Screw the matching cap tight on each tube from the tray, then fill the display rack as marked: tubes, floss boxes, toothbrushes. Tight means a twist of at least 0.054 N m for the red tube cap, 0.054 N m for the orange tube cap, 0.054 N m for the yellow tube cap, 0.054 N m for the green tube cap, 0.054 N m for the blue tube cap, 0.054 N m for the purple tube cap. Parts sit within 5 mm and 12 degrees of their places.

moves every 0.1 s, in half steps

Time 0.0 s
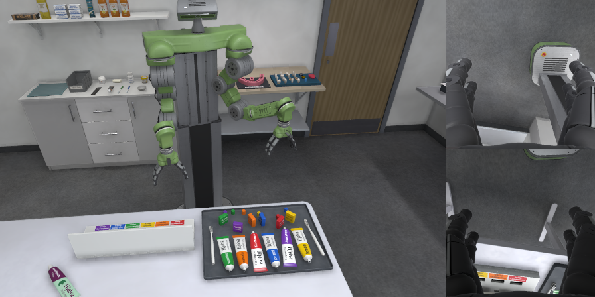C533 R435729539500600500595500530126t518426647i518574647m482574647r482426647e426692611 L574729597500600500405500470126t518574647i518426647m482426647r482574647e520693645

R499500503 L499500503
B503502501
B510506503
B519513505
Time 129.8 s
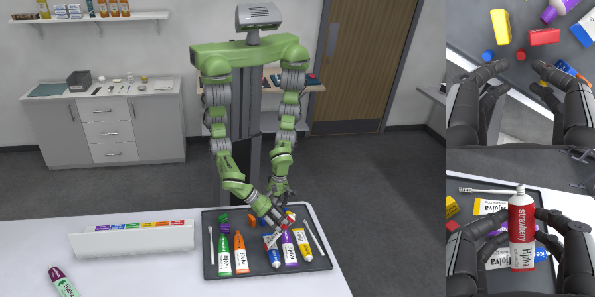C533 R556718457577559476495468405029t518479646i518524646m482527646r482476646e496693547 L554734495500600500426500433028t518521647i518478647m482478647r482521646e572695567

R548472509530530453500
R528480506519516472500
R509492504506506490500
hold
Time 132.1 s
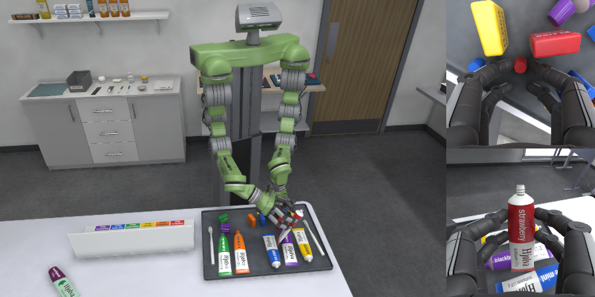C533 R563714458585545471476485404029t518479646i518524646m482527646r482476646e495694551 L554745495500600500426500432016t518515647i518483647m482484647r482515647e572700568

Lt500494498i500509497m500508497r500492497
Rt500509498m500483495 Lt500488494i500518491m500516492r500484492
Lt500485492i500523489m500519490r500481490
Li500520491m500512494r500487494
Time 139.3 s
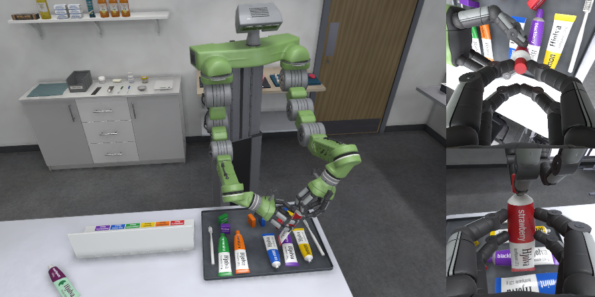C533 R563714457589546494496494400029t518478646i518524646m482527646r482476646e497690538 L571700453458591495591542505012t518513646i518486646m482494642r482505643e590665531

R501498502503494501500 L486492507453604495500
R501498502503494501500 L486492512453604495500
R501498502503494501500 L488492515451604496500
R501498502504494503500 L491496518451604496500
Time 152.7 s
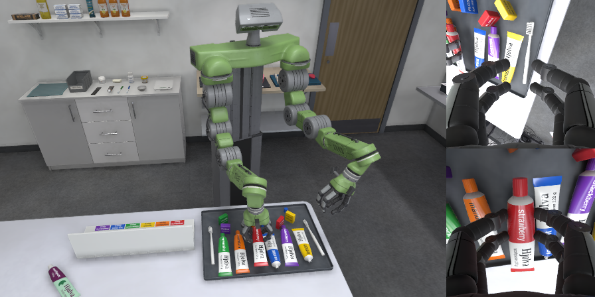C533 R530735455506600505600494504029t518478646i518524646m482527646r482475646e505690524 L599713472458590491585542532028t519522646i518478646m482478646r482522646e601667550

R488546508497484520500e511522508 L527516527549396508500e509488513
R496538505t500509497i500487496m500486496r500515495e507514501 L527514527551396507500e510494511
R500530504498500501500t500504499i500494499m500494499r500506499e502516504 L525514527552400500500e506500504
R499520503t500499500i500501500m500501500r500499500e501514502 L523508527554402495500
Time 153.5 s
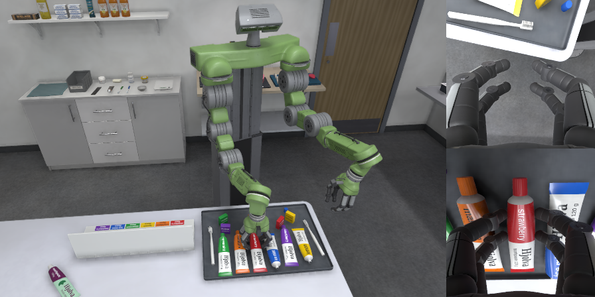C533 R529744455500600504600500509036t518475646i518527646m482529646r482472646e506695526 L611719483474596509465482592028t519522646i518478646m482478646r482522646e602665551

Ri500503500 L524508530545410466500e494486480
Rt500496500m500502500r500498500 L525508532543412460500e492490480
Rt500497500i500502500m500499500r500499500 L526506534538416456500e491492482
L527508535533418451500e492494484
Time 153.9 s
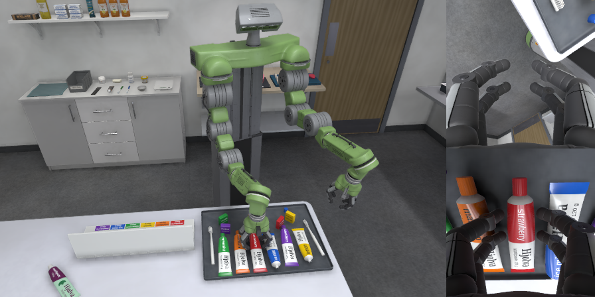C533 R529744455500600504600500509043t518470646i518530646m482531646r482470647e506695526 L617721490492596527413480545028t519522646i518478646m482478646r482522646e600662548

Rt500498500 L531512538527430452500e495500489
L535514538521450458500e496508493
L526508529513472473500e498508496
L512502514
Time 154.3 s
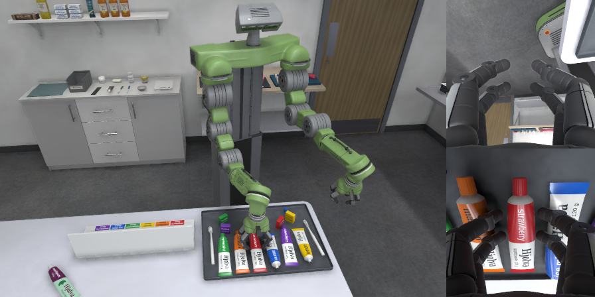C533 R529744455500600504600500509045t518469646i518530646m482531646r482470647e506695526 L623723496505592539401500514028t519522646i518478646m482478646r482522646e599663547

L502498504499498498500
hold
hold
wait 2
L498500501
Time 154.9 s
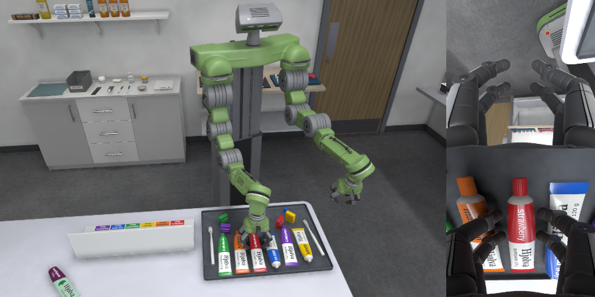C533 R529744455500600504600500509045t518469646i518530646m482531646r482470647e506695526 L623723496505592539401500513028t519522646i518478646m482478646r482522646e599663547

hold
hold
hold
R499474503
R501450502500506500500
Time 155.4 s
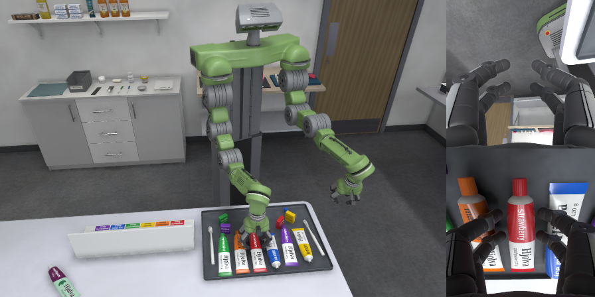C533 R529742455500600504600500509045t518469646i518530646m482531646r482470647e506694526 L623724496505592539401500513028t519522646i518478646m482478646r482522646e599663547

R518446500498540501500
R536456500497576504500t500498500i500503500m500502500r500497500
R550468497496600502500e525468487
R556480496496610500500r500498500e528476485
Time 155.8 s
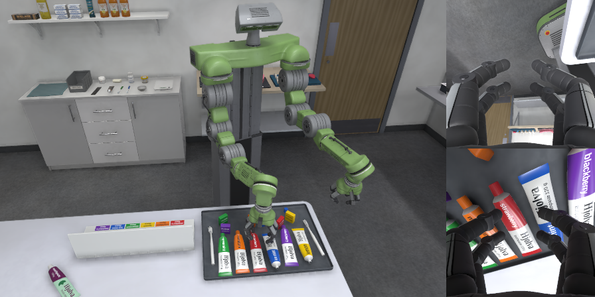C533 R535733455500600502592501461048t518468646i518532646m482532646r482468646e509687524 L623723496505592539401500513028t519522646i518478646m482478646r482522646e599663547

R556488496496614500500
R554494495496618500500
R550496497495616498500
R550498497494616496500
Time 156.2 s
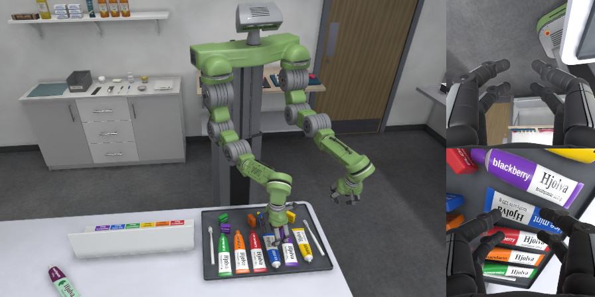C533 R547732453500600499531499405050t518467646i518533646m482532646r482467646e514681523 L623724496505592539401500513028t519522646i518478646m482478646r482522646e599663547

R550500497495616496500
R549500495495616496500e525482487
R551502494495616496500
R554504495495618494500 L499498503
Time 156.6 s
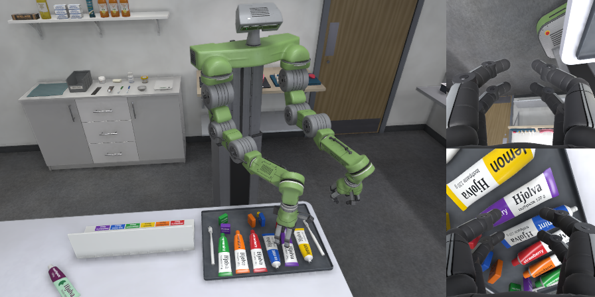C533 R558732451500600496448497414050t518467646i518533646m482532646r482467646e519676521 L623724496505592539401500513028t519522646i518478646m482478646r482522646e599664547

R558504495494616492500
R560504494495612491500
R566502493496594493500
R566500493495570496500
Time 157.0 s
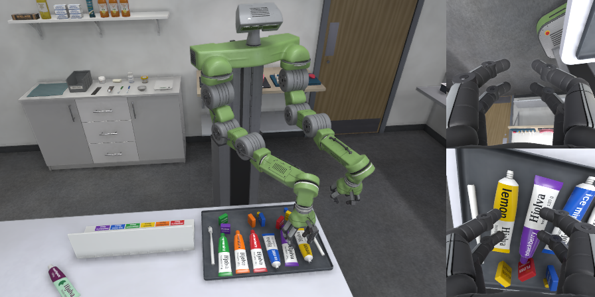C533 R572733449500600493402499478050t518467646i518533646m482532646r482467646e527670517 L623723496505592539401500513028t519522646i518478646m482478646r482522646e599663547

R543498496495540496500
hold
hold
hold
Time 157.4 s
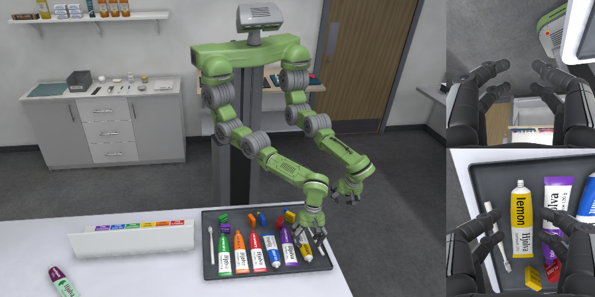C533 R577733448500600491400500495050t518467646i518533646m482532646r482467646e530668516 L623724496505592539401500513028t519522646i518478646m482478646r482522646e599663547

hold
hold
R499500503
R497500504
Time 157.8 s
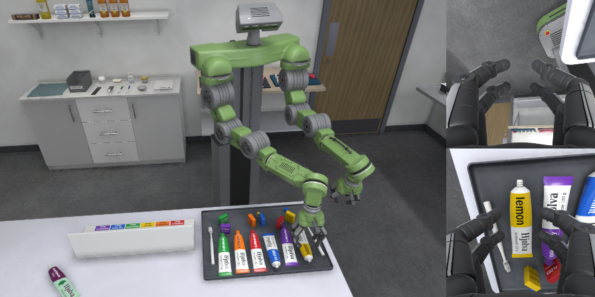C533 R577733448501600491400500495050t518467646i518533646m482532646r482467646e530668516 L623724496505592539401500513028t519522646i518478646m482478646r482522646e599663547

hold
R496498502
hold
R499502503
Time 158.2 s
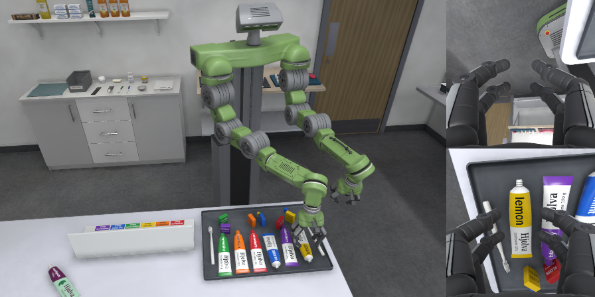C533 R577734448501600491400500495050t518467646i518533646m482532646r482467646e530668516 L623723496505592539401500513028t519522646i518478646m482478646r482522646e599663547

R502520504
R504540503503500501500
R502542504e507520492 Le502498495
R499532503
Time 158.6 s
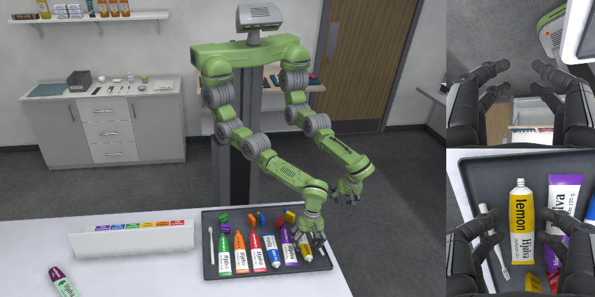C533 R578740449500600493400500495050t518467646i518533646m482532646r482467646e531670515 L623724496505592539401500513028t519522646i518478646m482478646r482522646e599663547

R499524503
R499514503t500502500i500498500m500498500r500503500
R497508504t500508500i500492500m500493500r500508500
R497502504t500501500i500498500m500499500r500502500
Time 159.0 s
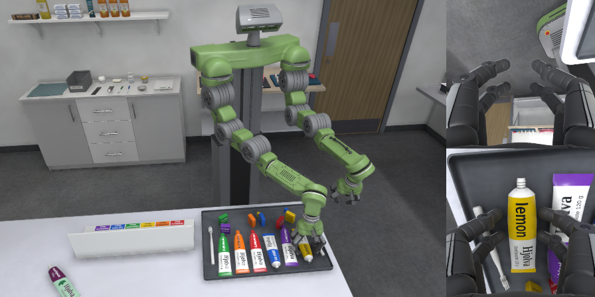C533 R578744449500600493400500495046t518470646i518531646m482531646r482470647e531673515 L623723496505592539401500513028t519522646i518478646m482478646r482522646e599663547

Rt500505499i500492499m500492499r500508498
R499500503t500509498i500486497m500485497r500514496
Rt500514497i500481495m500480495r500519495
Rm500482495
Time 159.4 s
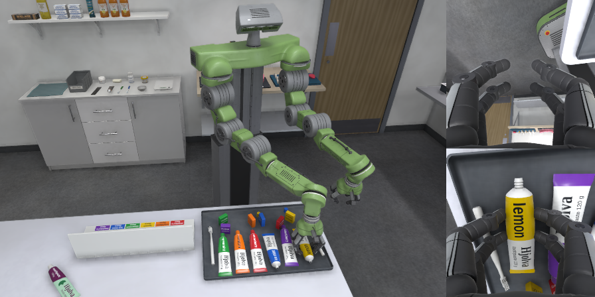C533 R578745449500600492400500495032t518476645i518523645m482526646r482474646e531673515 L623724496505592539401500513028t519522646i518478646m482478646r482522646e599663547

R497494504i500487496r500518495
R497476504
R495456503498496496500t500508497 L493500504
R477440503499476485500 L467506506
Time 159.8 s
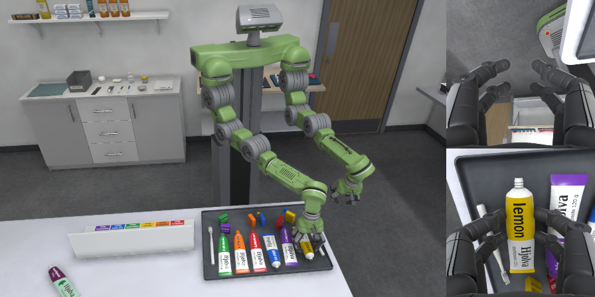C533 R577740449501600492400501494031t518476646i518523645m482526646r482474646e530672516 L623724496505592539401500513028t519522646i518478646m482478646r482522646e599663547

R454434506497454472500 L435514509496500500500
R437436505492440462500e456510516 L401518513488500499500e456532536
R429444507487432457500 L380516517483500502500e448540552
R429452507481432454500 L371512517481500503500e449534553
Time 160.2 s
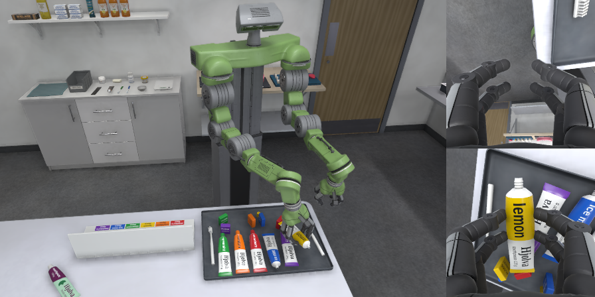C533 R567727449529595493414523455031t518476645i518523645m482526646r482474646e514675523 L604727498505595531401501514028t519522646i518478646m482478646r482522646e590668555

R432462508474434455500 L372512514481500503500e450526548
R435466504469436453500e463518510 L375510510488500504500e455514530
R437472503465440453500 L376508508e454500508
R434476503458446454500 L376508503507498501500e452484482
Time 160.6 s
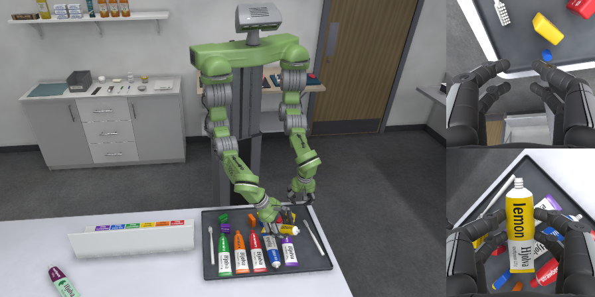C533 R554719451562578495455530416031t518476645i518523645m482526646r482474646e500681529 L577729500504597523401501514028t519522646i518478646m482478646r482522646e579672563

R428480505456450453500e473522509 L375508501515498499500e448476459
R424480505453452452500e473504500 L371506499520500499500e442478444
R420482507450458451500e475494495 L375506497520500499500e438486440
R417484509454470454500e474494493 L387506499513500500500e442488449
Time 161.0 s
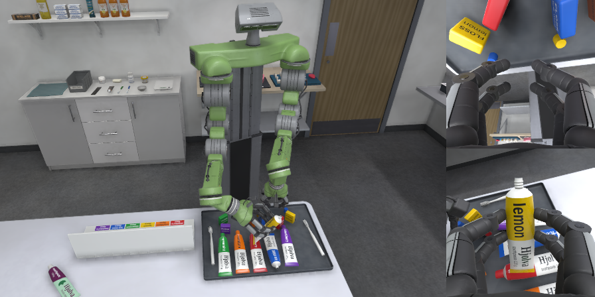C533 R539714452586550498494506400031t518476645i518523645m482526646r482474646e490683530 L550731500506593536401501513028t519522646i518478646m482478646r482522646e567668552

R423484508465480462500e476494492 L407504503507500501500e450488465
R454490506479488477500 L448502504
R487496505 L486500503
hold
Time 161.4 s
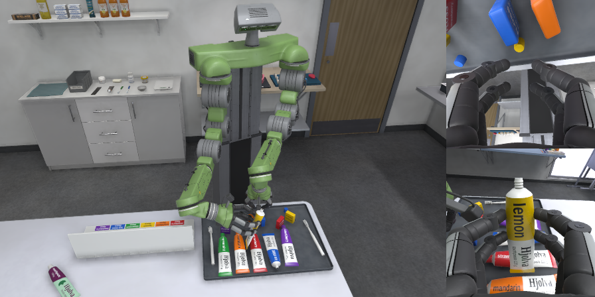C533 R527712452595533499503489401031t518476645i518523645m482526646r482474646e484683528 L536732500506592539401501514028t519522646i518478646m482478646r482522646e560666548

hold
L502498504
R499498503
R499498503
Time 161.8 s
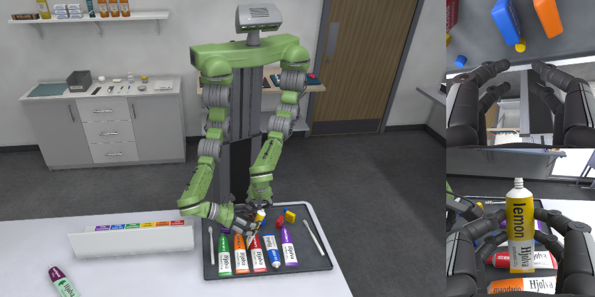C533 R528712452594533499503489401031t518476645i518523645m482526646r482474646e484683528 L537732500505592539401500513028t519522646i518478646m482478646r482522646e560666548

R502498504
hold
hold
hold
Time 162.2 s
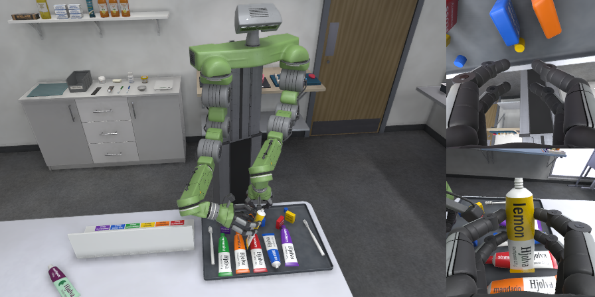C533 R528712452594533499503489401031t518476645i518523645m482526646r482474646e485683528 L536732500506592539401500513028t519522646i518478646m482478646r482522646e560666548

L502498504
L502510504
L505532504
L506544504501498502500
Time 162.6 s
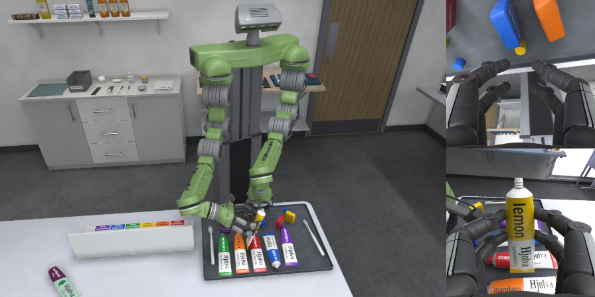C533 R528712452594533499503489401031t518476645i518523645m482526646r482474646e485683528 L537735500506592539401500513028t519522646i518478646m482478646r482522646e560668548

L504538503
L502528504
L500520504
L500514504t500495500i500505500m500505500r500495500
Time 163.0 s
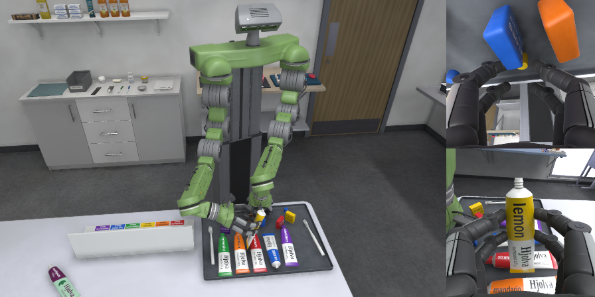C533 R528712452594533499503489401031t518476645i518523645m482526646r482474646e485683528 L537743500505592539401500513028t519522646i518478646m482478646r482522646e560672547

Lt500491500m500510500r500490500
Lt500496500m500506500r500495500
L502500504t500496500i500505500m500504500r500495500
Lt500497500i500505500m500503500r500497500
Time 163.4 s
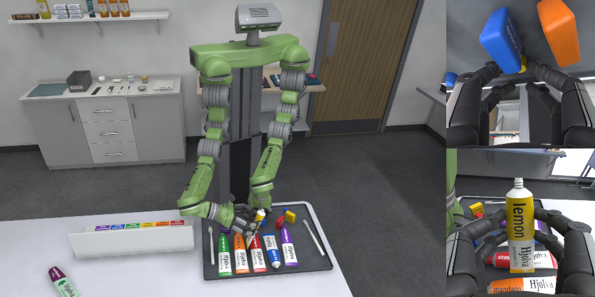C533 R528712452594533499503489401031t518476645i518523645m482526646r482474646e485683528 L537743500505592539401500513017t519516646i518483647m482485646r482516647e560673547

Lt500499500i500502500m500500501r500499500
Lt500494497i500509496m500509496r500491496
Lt499487494i500519491m500518491r500482491
Lt499483492i500525488m500524488r500476488
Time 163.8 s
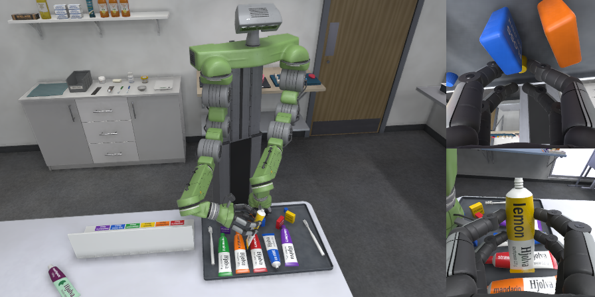C533 R528712452594533499503489401031t518476645i518523645m482526646r482474646e485683528 L537744500505592539401500513013t519514646i518485646m482493643r482507643e560673547

L504498503m500517491r500483491
L505498504t500483492m500516492r500484492
hold
hold
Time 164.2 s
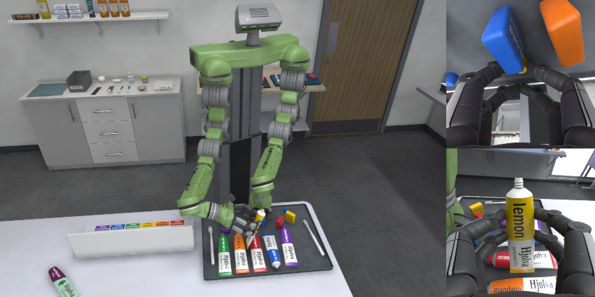C533 R528712452594533499503489401031t518476645i518523645m482526646r482474646e485683528 L538744500505592539401500513012t518514646i518486646m482495643r482505643e561673548

hold
hold
hold
L503494510
L505492518
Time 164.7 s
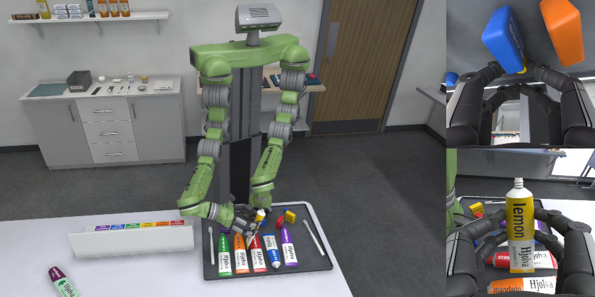C533 R528712452594533499503489401031t518476645i518523645m482526646r482474646e485683528 L538743500505592539401500513012t518514646i518486646m482495643r482505643e561673548

L505496527
L507498530
L507500526
L505502518t500487494i499518492m500512494r500488494
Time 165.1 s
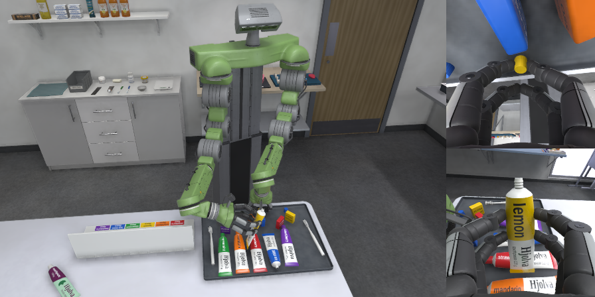C533 R528712452594533499503489401031t518476645i518523645m482526646r482474646e485683528 L539743505504592539401500513012t518514646i518486646m482495643r482505643e562674553

L503502510t500495498i500506498m500504498r500496498e500508504
R501498502 L500502504t500501500i500499500m500499500r500501500e499508498
Lt500501500i500499500m500499500r500501500
Lt500502500i500499500m500498500r500502500
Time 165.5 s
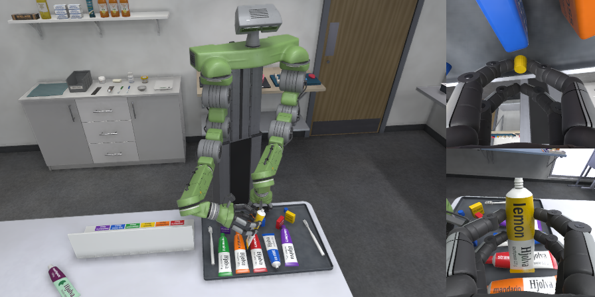C533 R528712452594533499503489401031t518476645i518523645m482526646r482474646e485683528 L539744506504592539401500513016t518515646i518484646m482493643r482507643e562675554

Lt500502500i500498500m500498500r500502500
Lt500504500i500497500m500497500r500503500
hold
L503500505487496500500t500502500m500493502r500508502
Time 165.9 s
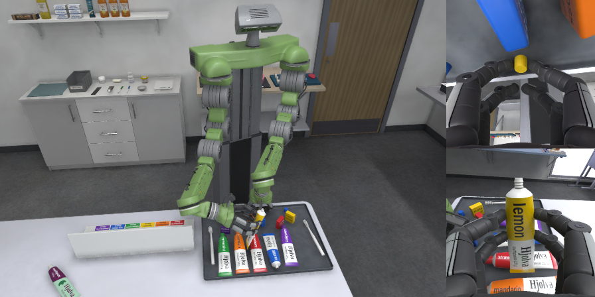C533 R528712452594533499503489401031t518476645i518523645m482526646r482474646e485683528 L539743506505592539401500513022t518519646i518481646m482490643r482510643e562675554

L502502508471492501500t500501500m500492502r500509502e517530559
L500504513462488501500i500499500m500492502r500508502e522532578
L500504513458486501500t500500501i500501500m500498502r500502502e521530581
L501504511462488501500t500496501i500504501m500501502r500498502
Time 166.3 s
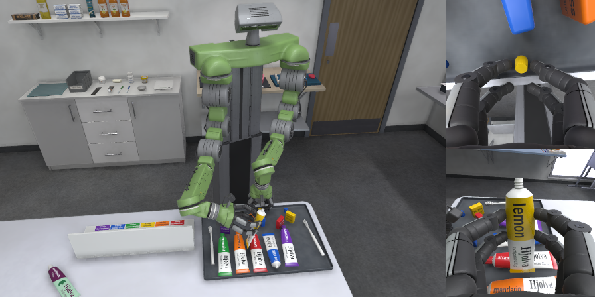C533 R528712452594533499503489401031t518476645i518523645m482526646r482474646e485682528 L539745507502599515400501504023t518520646i518480646m482483646r482518646e567682570

L499502507470490502500i500504500
L499502503480494501500t500495500i500505500m500504500r500496500
Rt500508498r500519494 Lt500498499i500503499m500503499r500497499
L501500502t500492497i500512496m500512496r500488496
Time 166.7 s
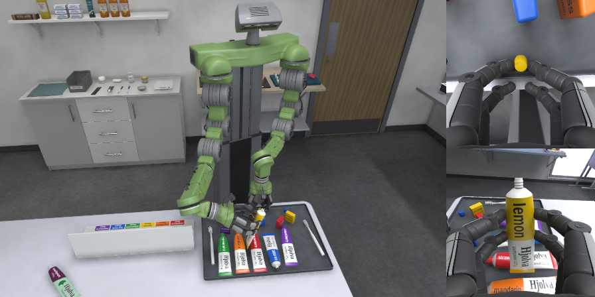C533 R528712452594533499503489401031t518476645i518523645m482526646r482474646e485682528 L539745507500600500400500500016t518516647i518484647m482486647r482514647e569686578

Lt500486494i500520492m500519492r500481492
Lt500491497i500513495m500511496r500489496
Lt500497499i500504499m500498501r500502501
L501498502t500501500i500498500m500493502r500507502
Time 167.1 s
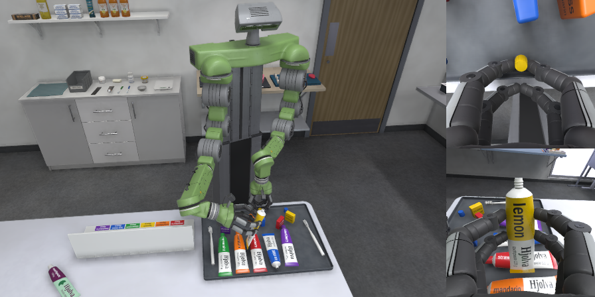C533 R528712452594533499503489401031t518476645i518523645m482526646r482474646e485682528 L539745507500600500400500500013t518515647i518486646m482494644r482506644e569686578

Lt500502500i500497500m500492502r500508502
Lt500503500i500497500m500493501r500507501
L501500502t500503500i500497500m500494501r500506501
Lt500498500i500501500m500500501r500500501
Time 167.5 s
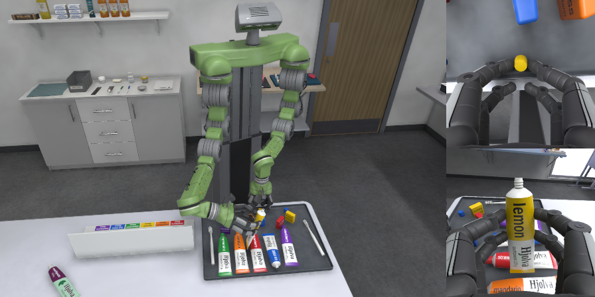C533 R528712452594533499503489401031t518476645i518523645m482526646r482474646e485682528 L539745507500600500400500500020t518518647i518482647m482485646r482514646e569686578

L501498502t500495500i500505500m500502501r500498501
L501498502i500505500
Lt500499499i500502499m500502499r500498499
Lt500493497i500510496m500510496r500490496
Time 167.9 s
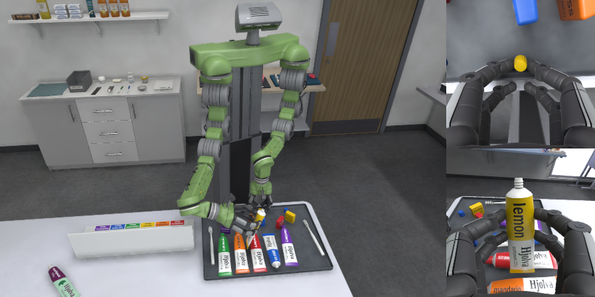C533 R528712452594533499503489401031t518476645i518523645m482526646r482474646e485682528 L539745507500600500400500500015t518515647i518484647m482487647r482513647e569686578

Lt500488494i500518492m500517492r500483492
Lt500485493i500521490m500519490r500481490
Lt500485493i500522490m500515492r500485492
Lt500484493i500523489m500516492r500484492
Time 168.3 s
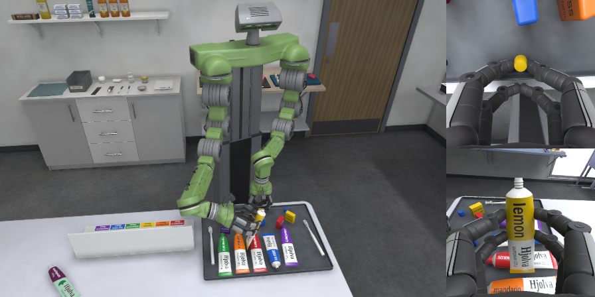C533 R528712452594533499503489401031t518476645i518523645m482526646r482474646e485682528 L539745507500600500400500500011t518513646i518486646m482495643r482505643e569686578

Lm500516492r500484492
Lt500483493i500524489
R501496502501500502500 Li500524488m500517491r500483491
R502486499502500513500 L501476502
R504474494506500529500 L501450502t500485493i500523489m500515492r500485492
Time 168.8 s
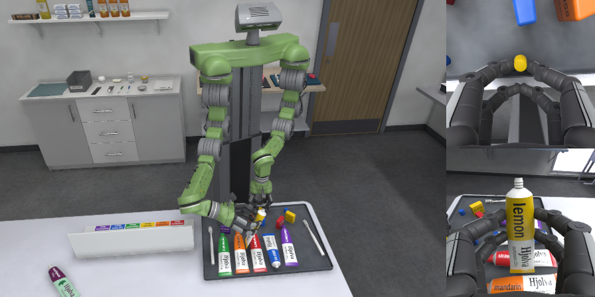C533 R528711452592539500504491400031t518476645i518523645m482526646r482474646e485681528 L539742507500600500400500500011t518513646i518486646m482495643r482505643e569685578

R507470487507502544500 L501430488498496501500t500486493i500521490m500514493r500486493
R506476481509504556500 L502420470499492503500t500487494i500520491m500513494r500487494
R508484476509504561500 L504416446494490519500i500519492m500512494r500488494
R508490471508506559500 L506416432489488539500
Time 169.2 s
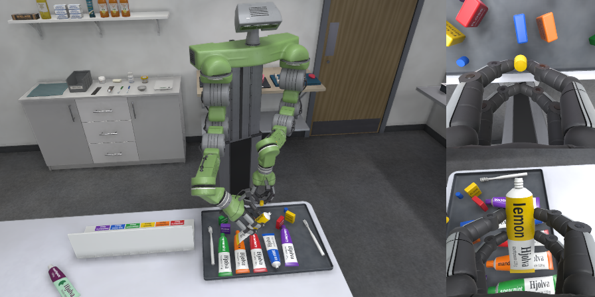C533 R529708447569572502503499400031t518476645i518523645m482526646r482474646e489673523 L538725498491600496401491494012t518513646i518486646m482495643r482506643e569677573

R509504482491516539500 L505418423487484545500r500488494
R505514497468528512500 L504418419490482541500m500511494
R499516516460530484500 L498416422496482527500t501488495i500518492m500511495r500489495
R493512526465524462500e489578600 L495414420501482511500
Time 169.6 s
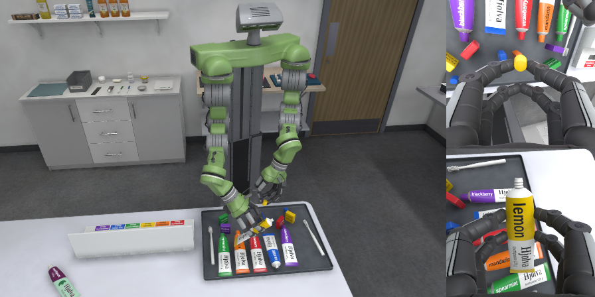C533 R530710446565572475485480403031t518476645i518523645m482526646r482474646e492680534 L538708480468594489408466483012t518513646i518485646m482494643r482506644e573670563

R492514529475514447500e486566577 L493414416504484503500
R493516526485504440500 L493418416504486503500
R495510525489498443500 L494428427503488501500
R497508529490496449500 L497446445502490499500i500517493m500510495r500490495
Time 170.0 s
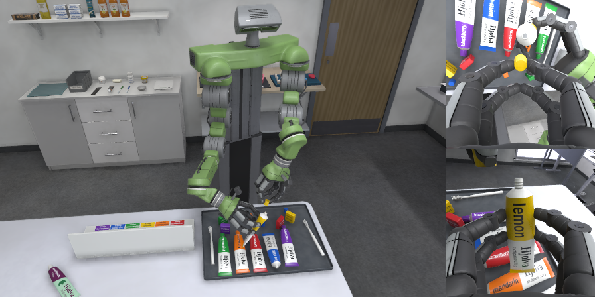C533 R528712451586538466472478406031t518476645i518523645m482526646r482474646e489691548 L536692463467594490410466473012t519513646i518485646m482494644r482506644e571653545

R499500525494498467500 L497472468500494500500t499489495
L495500489
R500496509498500496500 L494514501
R500498504 L492516502
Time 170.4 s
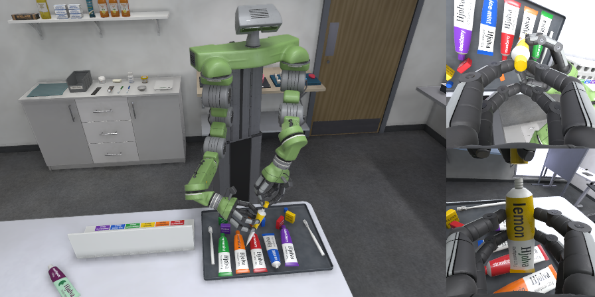C533 R528712453590528465470479407031t518476645i518523645m482526646r482474646e489693550 L535692460467594489411466471012t518513646i518486646m482494644r482506644e570649541

L496510500
L498504501
hold
hold
